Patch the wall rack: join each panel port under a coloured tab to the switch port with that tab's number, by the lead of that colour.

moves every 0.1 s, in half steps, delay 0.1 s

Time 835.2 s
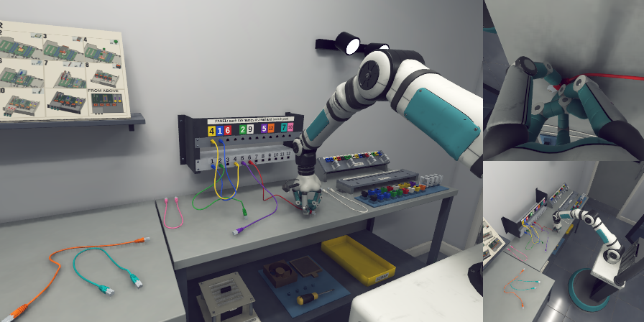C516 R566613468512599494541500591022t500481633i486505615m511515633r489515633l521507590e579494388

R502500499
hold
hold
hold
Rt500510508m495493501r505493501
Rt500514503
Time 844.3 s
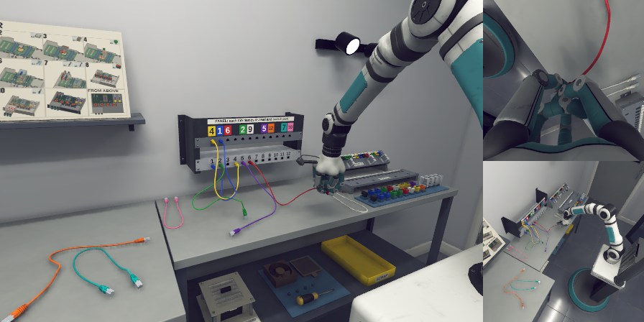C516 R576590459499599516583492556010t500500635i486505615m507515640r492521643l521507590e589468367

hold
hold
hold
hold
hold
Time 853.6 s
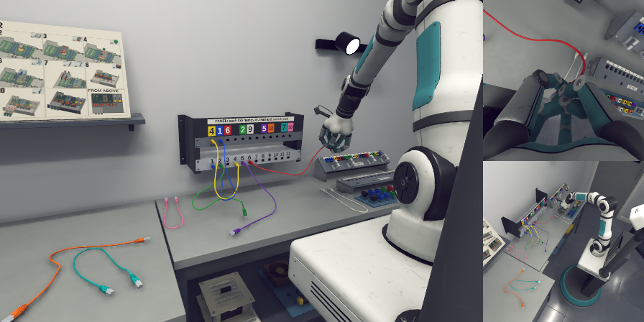C516 R587555489489589544598517489010t500500634i486505615m507515640r492521643l521507590e586453371

R502480496519548535500
R502480496515544540500
R502480496514540539500
R501484497516534535500
R501484497517532532500
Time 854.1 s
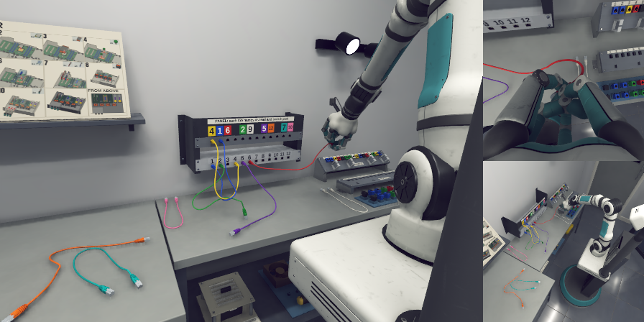C516 R587550489485577562577548458010t500500634i486505615m507515640r492521643l521507590e585450362

R502484496515532536500
R502482496513530540500
R502482499513528540500
R502484499513526540500
R501484497513526537500
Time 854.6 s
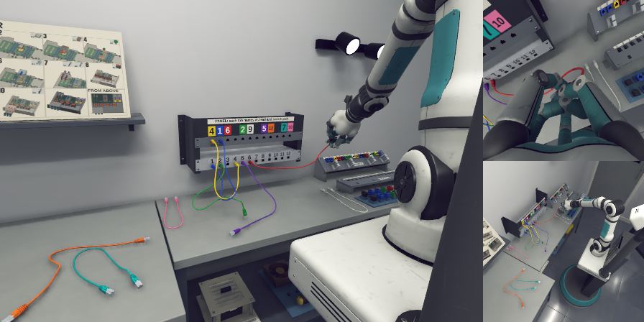C516 R587545489482562577538576448010t500500634i486505615m507515640r492521643l521507590e585449357

R502488499513522530500
R502494499509514520500
R505512497502498511500
R507534493497482502500
R513552491493470497500
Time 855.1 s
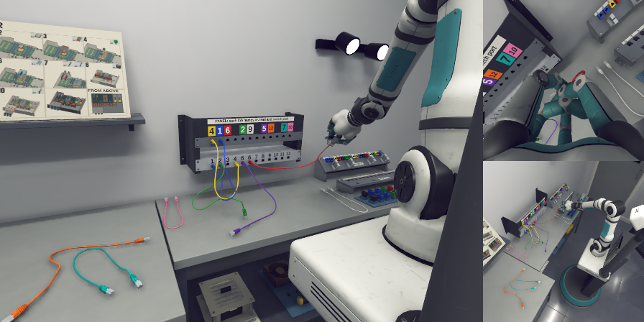C516 R587543489480551584512586451010t500500634i486505615m507515640r492521643l521507590e586449357

R514560488491462497500
R515564487491460497500
R514566485492460496500
R514566485496460498500
R514566485501458502500
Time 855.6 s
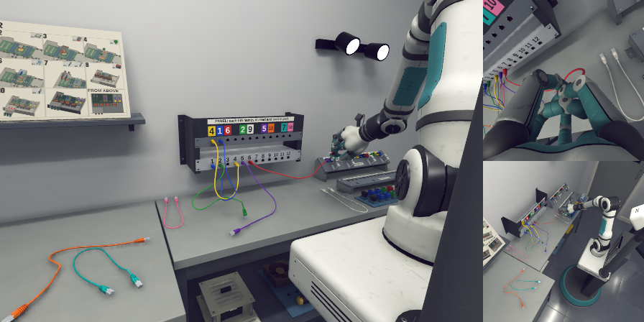C516 R590560485456557569531582452010t500500634i486505615m507515640r492521643l521507590e593454372

R515566487503458505500
R514566488503460505500
R512562489503462505500
R508558490502464503500
R504552492499468503500
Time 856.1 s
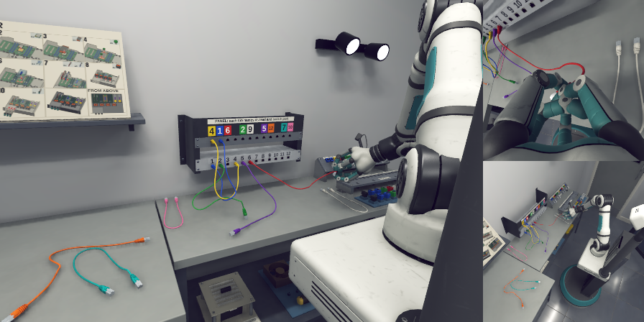C516 R593578482432555549544584468010t500500634i486505615m506515640r492521643l521507590e606466391

R500550493499470503500
R498546494498472501500
R498544494496474501500
R497544495496474501500
R497544495497474499500
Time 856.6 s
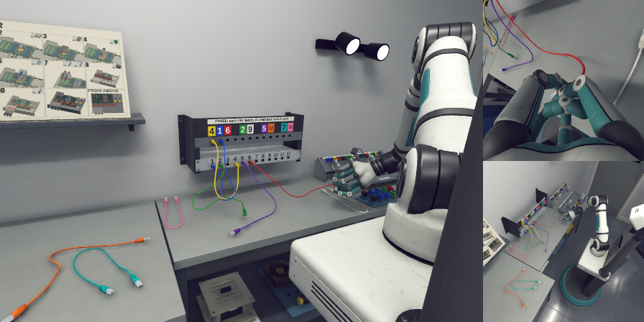C516 R593591480420554527550584480010t500500634i486505615m506515640r492521643l521507590e613480404

R495542496497474499500
R495540496497476499500
R497524495497484499500
R499506496
hold
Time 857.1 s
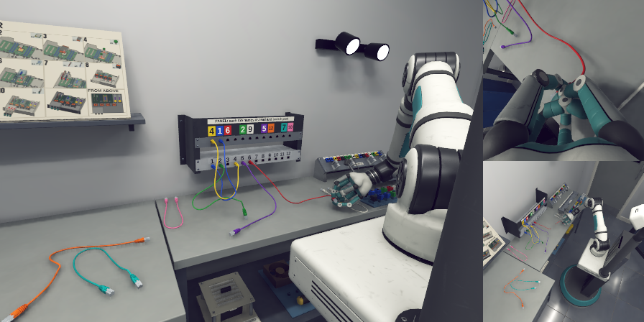C516 R592602479416554509553584488010t500501634i486505615m506515641r492521643l521507590e616492412

hold
R499498498
hold
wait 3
R498498497
hold
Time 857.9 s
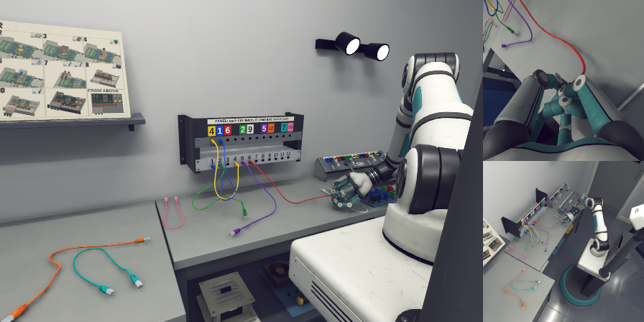C516 R592602479416554508553584488010t500500634i486505615m506515640r492521643l521507590e615492412

hold
R499496498
hold
R496502498500496500500
R493508497499492498500
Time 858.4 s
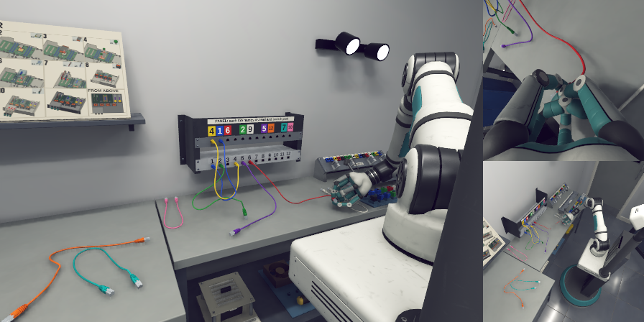C516 R591602479416554508553584488011t500501634i486505615m506515641r492521643l521507590e615492412

R492512498498488497500
R489512498498486497500
R488514496499484498500
R489512498499486498500
R489512498498486497500
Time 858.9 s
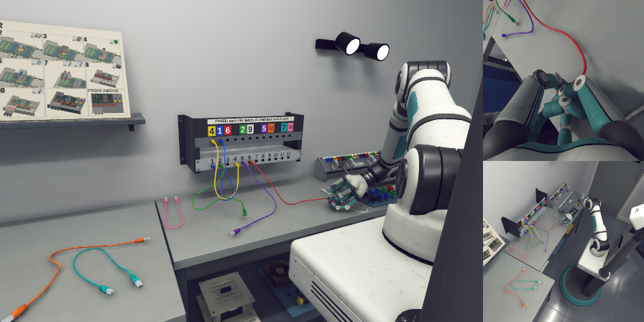C516 R589606478417556498556583493010t500500634i486505615m506515640r492521643l521507590e614496415

R489512498498486497500
R492510498499488498500
R493510497r503490495
Rm497489494r504491495
hold
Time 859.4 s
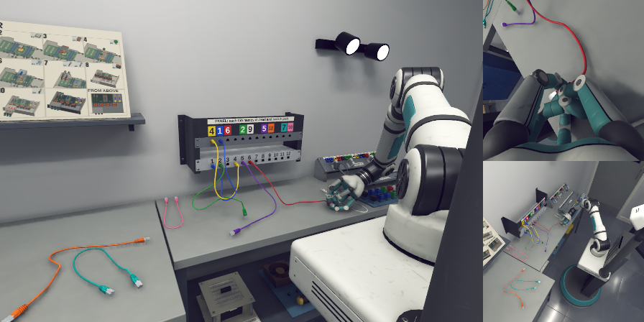C516 R588607478419558488559581498009t500500635i486505615m506515640r490519643l521507590e612500418

Rt500514487
hold
Rr504494497
hold
Rt500482509m504505499r498491500
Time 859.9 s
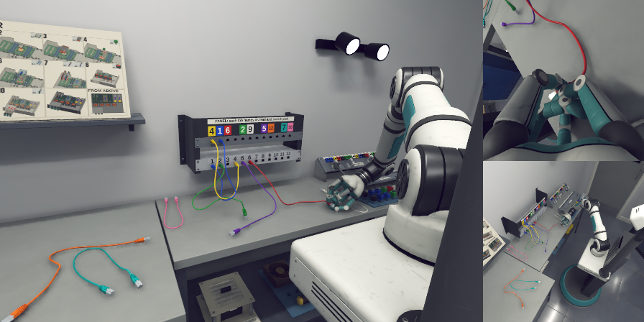C516 R588607478420558488559581498009t500500635i486505615m506515641r490520643l521507590e612500418

Rt500489503m505504500r496489500
Rt500489503m509507503r496489500
Rt500489502m510509507r498490500
Rt500489502r503494500
Rt500489501m507511506r508498500
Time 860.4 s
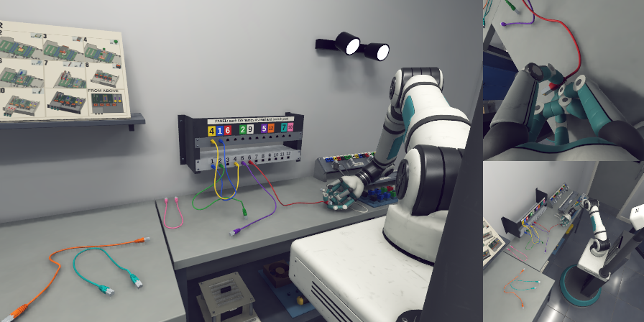C516 R587608478419558489558581498016t500483640i486505615m509512638r485508644l521507590e612500418

Rt500491501m505513506r505505502
Rt500498499m502515506r502506502
Rt500502498m500516506r499505502
Rt500504497m500517505
Rm500517505
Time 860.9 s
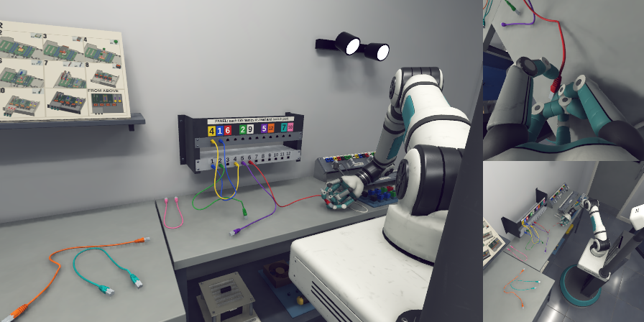C516 R587608478419558489558581498020t500476640i486505615m508513640r491512646l521507590e612500418

Rm500517505
Rt500501499m500517505
hold
Rm501517505
hold
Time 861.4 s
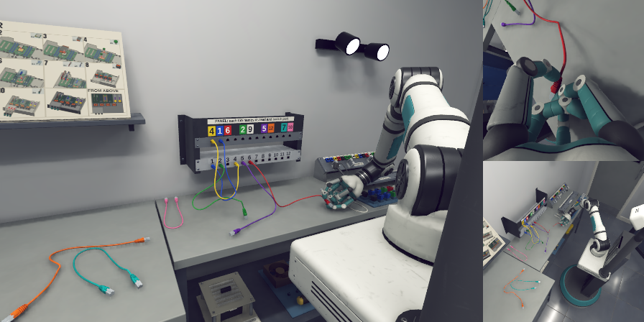C516 R587608478419558489558581499020t500478638i486505615m507515640r490513647l521507590e612500418

R498508494499502503500m502516505
R500508493506502501500t500500501
R500508493508500502500m503516505
R501508494508500502500m503515505
R501508494t500499501
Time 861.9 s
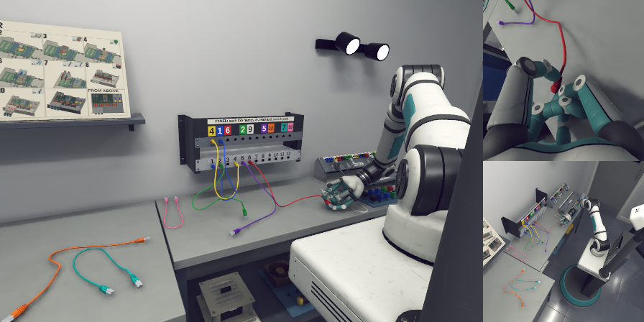C516 R587608478419558492558581503020t500478638i486505615m507515641r490513647l521507590e612498417

R501508494m504515505
R505506497t500499501
R508504497m504515505
R516498499t500499501m503515505
R524490500498502501500t500499501m502516505
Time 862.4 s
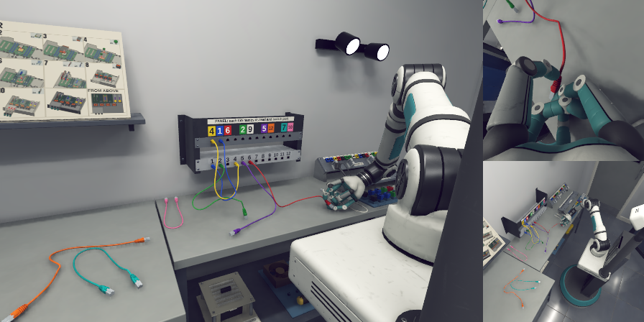C516 R588608478419558493558581505021t500477640i486505615m509515641r490513647l521507590e613498417

R528482503501498497500m502515505
R528476505504490488500t500499502m502511504
R520470508513482477500m502501502
R507466510522472465500t500502501m500490500
R497468509528466459500t500503501m501490501
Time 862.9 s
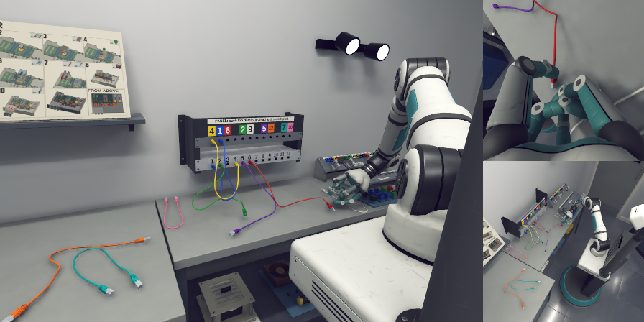C516 R594603480425565490564576512031t500476642i486505615m511529647r490513647l521507590e613495415

R494470509531464460500t500504501m500491501
R494472509532466461500m498492500
R494472509533466463500t500501501
R492472510526464463500t500499502
R492474510514460459500
